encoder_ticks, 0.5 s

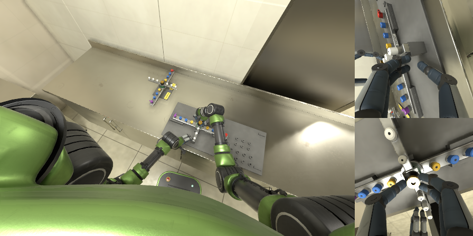R joints -16 10 86 28 -72 128, 538 -43 104, -2 -6 -100, -42 -90 6, 24, tips 0 -23 144, 12 19 147, -12 17 147. L joints -26 -18 103 4 -73 -19, 405 16 65, 56 -55 -62, -44 43 -79, 13, tips 0 16 145, 12 -14 146, -12 -14 146. Torso joints 824. Base. Camera 95 16 941, 46 12 -88, 24 -97 0
1861,2164,3024,2364,1234,3505,24,0,-23,144,12,19,147,-12,17,147,1751,1839,3220,2092,1215,1830,13,0,16,145,12,-14,146,-12,-14,146,824,0,0,2048

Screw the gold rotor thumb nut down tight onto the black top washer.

1879,2273,2871,2455,871,2900,17,0,-18,145,12,17,146,-12,13,146,1751,1838,3221,2092,1215,1830,13,0,16,145,12,-15,147,-12,-15,147,824,0,0,2048
